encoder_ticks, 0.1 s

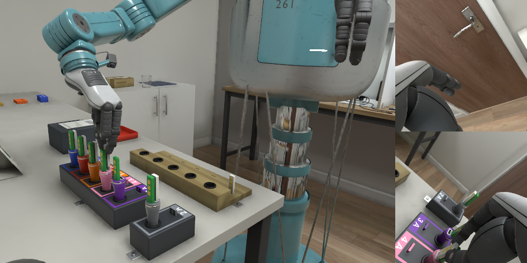R joints 47 41 -45 66 87 -62 -61, 533 -278 130, 0 0 -100, 43 90 0, 1, tips 15 34 124, 16 57 125, 7 45 63. L joints 72 31 -72 121 39 -98 77, 463 92 310, 0 0 -100, -100 0 0, 96, tips 15 12 123, 21 -106 124, 4 -106 125. Torso joints 360. Base. Camera 947 70 313, -89 -36 -28, -39 92 4
2579,2510,1535,2805,3038,1343,1357,1,15,34,124,16,57,125,7,45,63,2867,2405,1233,3422,2487,929,2920,96,15,12,123,21,-106,124,4,-106,125,360,0,0,2048

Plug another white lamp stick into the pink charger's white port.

2578,2507,1535,2798,3038,1345,1352,0,17,46,120,18,46,122,7,45,63,2868,2404,1233,3421,2487,929,2920,96,15,12,123,21,-106,124,4,-106,125,360,0,0,2048
